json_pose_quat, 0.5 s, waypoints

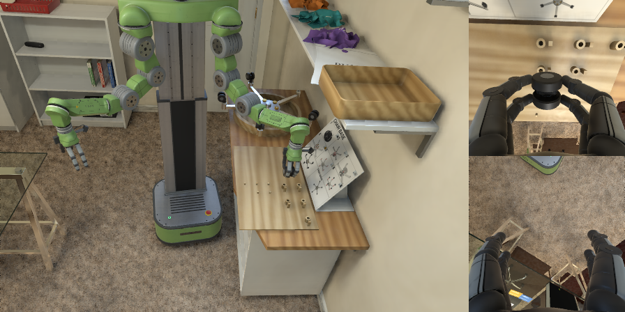R 326 -511 975, 0 0 -100, 86 52 0, 126, tips 18 -74 147, 18 74 147, -18 74 147, -18 -74 147. L 490 447 924, 0 0 -100, 99 -16 0, 42, tips 19 29 146, 18 -29 146, -18 -29 146, -18 29 146. Base. Camera 1533 -118 1978, -73 20 -65, 21 98 7
{"right": {"position": [0.326, -0.511, 0.975], "rotation": [0.001, -0.491, -0.871, 0.000], "gripper": 0.126, "thumb": [0.018, -0.074, 0.147], "index": [0.018, 0.074, 0.147], "middle": [-0.018, 0.074, 0.147], "ring": [-0.018, -0.074, 0.147]}, "left": {"position": [0.490, 0.447, 0.924], "rotation": [0.003, 0.761, 0.649, 0.000], "gripper": 0.042, "thumb": [0.019, 0.029, 0.146], "index": [0.018, -0.029, 0.146], "middle": [-0.018, -0.029, 0.146], "ring": [-0.018, 0.029, 0.146]}, "base": [0.000, 0.000, 0.000]}

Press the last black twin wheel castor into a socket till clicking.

{"right": {"rotation": [0.000, -0.486, -0.874, -0.003]}, "left": {"position": [0.489, 0.446, 0.924], "rotation": [0.001, 0.762, 0.648, 0.000], "gripper": 0.027, "thumb": [0.019, -0.003, 0.132], "index": [0.018, 0.017, 0.122], "middle": [-0.018, 0.017, 0.122], "ring": [-0.018, -0.016, 0.123]}, "base": [-0.055, 0.009, 0.000]}
